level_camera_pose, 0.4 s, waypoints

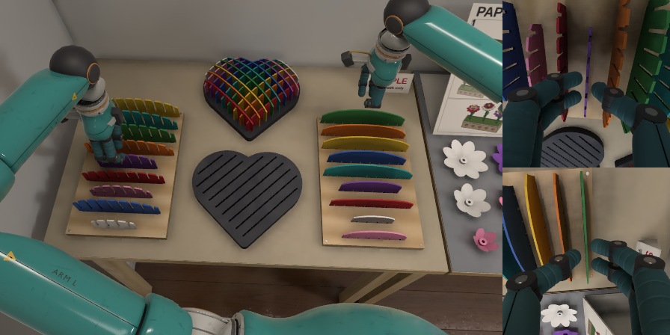R 265 694 538, 1 100 5, 4 -5 100, 10, tips 0 -14 146, 12 13 147, -12 13 147. L -273 723 417, 0 100 -5, 4 5 100, 9, tips 0 14 145, 12 -12 146, -12 -12 146. Base. Camera 819, 1 89 46, 100 -1 0
R566673385501600505504495600010t500500500i500500500m500500500 L432681354500600495504505600009t500500500i500500500m500500500 B500500500

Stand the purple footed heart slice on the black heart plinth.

Ri500500499m500500499 L432686354500600494504506600010
